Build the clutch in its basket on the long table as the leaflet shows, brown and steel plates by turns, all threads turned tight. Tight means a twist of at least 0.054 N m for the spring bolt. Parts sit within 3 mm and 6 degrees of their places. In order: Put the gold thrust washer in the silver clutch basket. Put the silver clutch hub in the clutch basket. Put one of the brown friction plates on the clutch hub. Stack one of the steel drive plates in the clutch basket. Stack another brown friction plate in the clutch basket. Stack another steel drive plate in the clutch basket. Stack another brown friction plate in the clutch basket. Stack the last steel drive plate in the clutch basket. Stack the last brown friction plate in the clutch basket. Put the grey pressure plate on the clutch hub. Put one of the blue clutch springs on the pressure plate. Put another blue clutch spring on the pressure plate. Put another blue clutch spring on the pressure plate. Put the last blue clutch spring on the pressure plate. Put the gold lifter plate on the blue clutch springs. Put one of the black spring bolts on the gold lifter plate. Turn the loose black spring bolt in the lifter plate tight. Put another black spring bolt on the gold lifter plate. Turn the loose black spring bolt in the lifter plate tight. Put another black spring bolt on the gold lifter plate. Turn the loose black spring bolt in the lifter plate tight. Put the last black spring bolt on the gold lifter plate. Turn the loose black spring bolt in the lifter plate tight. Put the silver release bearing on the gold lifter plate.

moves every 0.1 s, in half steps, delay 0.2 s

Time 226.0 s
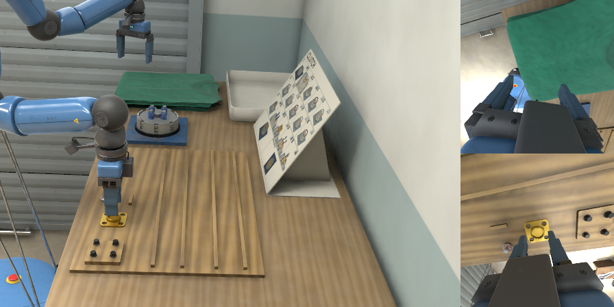C527 R449683536500600501504501400044e373633559 L433661734500600500594500465094e373621684

hold
hold
hold
R502512500
R502524500
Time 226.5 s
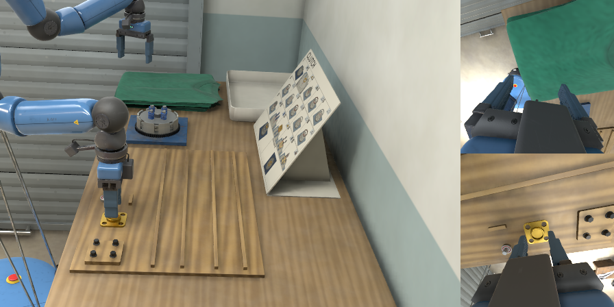C527 R449683536500600500504500400044e373633559 L433661734500600500594500465094e373621684

R500524500
R498520500
hold
R500502500
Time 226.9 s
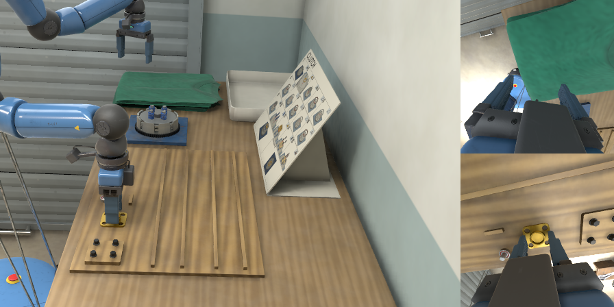C527 R449688536500600500504500400044e372633559 L433661734500600500594500465094e373621684

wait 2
R500500500500500500460
R500500500500500500460
R500500500500500500460
hold
R500498500500500500464
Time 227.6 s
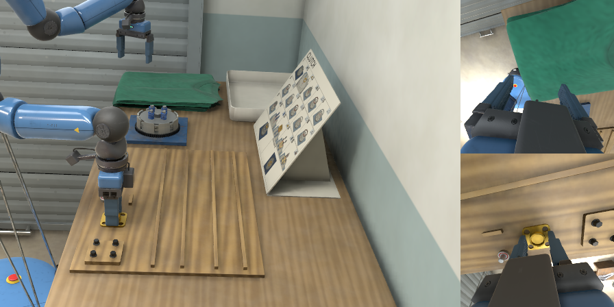C527 R449688536500600500504500400036e372633559 L433661734500600500594500465094e373621684

hold
hold
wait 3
R500486500
R500472506
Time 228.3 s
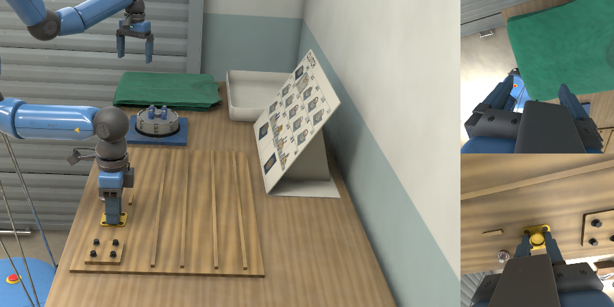C527 R449688536500600500504500400032e372633559 L433661734500600500594500465094e373621684

R502460534
R506456568
R507464591
R509476603
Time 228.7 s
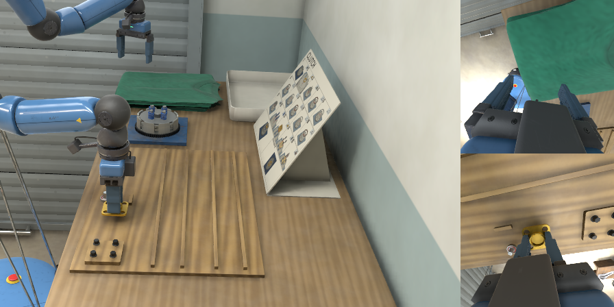C527 R450680543500600500504500400032e372633558 L433661733500600500594500465094e373621684

R508482607
R510484607
R510486607
R510486607
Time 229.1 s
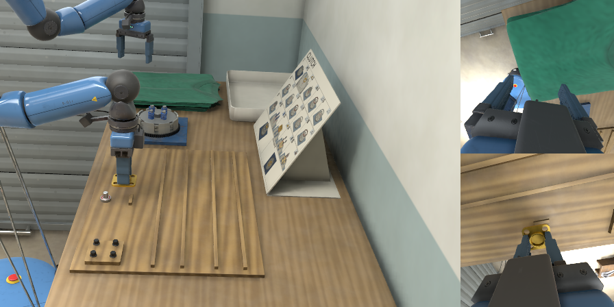C527 R452676566500600499504499400032e374633555 L433661734500600500594500465094e373621684

R508486607
R508484609
R510484609
R510484607
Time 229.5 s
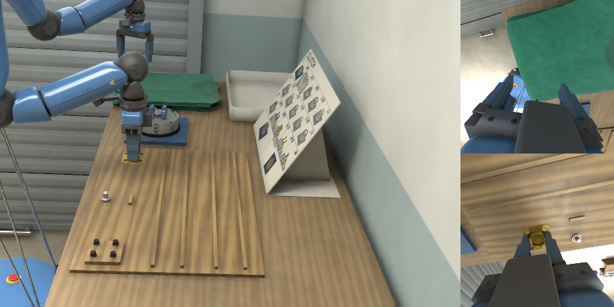C527 R454673590500600500504500400032e383633558 L433661734500600500594500465094e373621684

R510484607
R510484607
R510484607
R510484607
